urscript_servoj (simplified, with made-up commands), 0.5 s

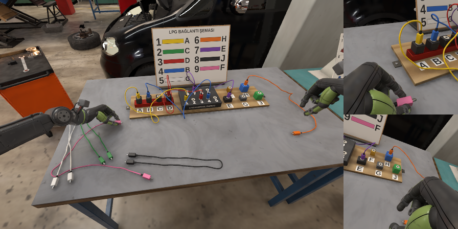R joints 103 81 -93 105 80 -64 41, 494 -395 1037, 3 17 -98, 98 -17 0, 12, tips 15 28 124, 15 66 125, 6 44 74, -10 40 66, -21 39 60. L joints 59 64 -78 86 103 -24 22, 557 285 853, 5 -63 -78, -100 -9 0, 2, tips 16 -35 124, 16 -59 125, 7 -45 63, -10 -43 56, -22 -42 51. Torso joints 404. Base. Head 4 45. Camera 103 5 1375, 70 5 -71, 7 -100 0
right: servoj([1.7992, 1.4061, -1.6153, 1.8401, 1.3883, -1.1160, 0.7145])
right: rq_move(224)
right: set_thumb([0.015, 0.028, 0.124])
right: set_index([0.015, 0.066, 0.125])
right: set_middle([0.006, 0.044, 0.074])
right: set_ring([-0.010, 0.040, 0.066])
right: set_little([-0.021, 0.039, 0.060])
left: servoj([1.0223, 1.1253, -1.3548, 1.5052, 1.7920, -0.4211, 0.3897])
left: rq_move(251)
left: set_thumb([0.016, -0.035, 0.124])
left: set_index([0.016, -0.059, 0.125])
left: set_middle([0.007, -0.045, 0.063])
left: set_ring([-0.010, -0.043, 0.056])
left: set_little([-0.022, -0.042, 0.051])
set_torso([0.404])
set_base([0.000, 0.000, 0.0000])
set_head([0.0670, 0.7902])

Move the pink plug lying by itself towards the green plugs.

right: servoj([1.7983, 1.4062, -1.6160, 1.8404, 1.3873, -1.1146, 0.7151])
right: set_index([0.014, 0.066, 0.125])
right: set_middle([0.006, 0.044, 0.075])
right: set_ring([-0.010, 0.041, 0.066])
right: set_little([-0.021, 0.039, 0.059])
left: servoj([0.9413, 1.1188, -1.2352, 1.4499, 2.1100, -0.6227, -0.0917])
left: rq_move(255)
left: set_thumb([0.018, -0.048, 0.120])
left: set_index([0.018, -0.046, 0.120])
left: set_middle([0.007, -0.045, 0.062])
left: set_ring([-0.010, -0.042, 0.056])
left: set_little([-0.021, -0.042, 0.051])
set_base([0.000, 0.000, -0.0001])
set_head([0.0650, 0.7902])
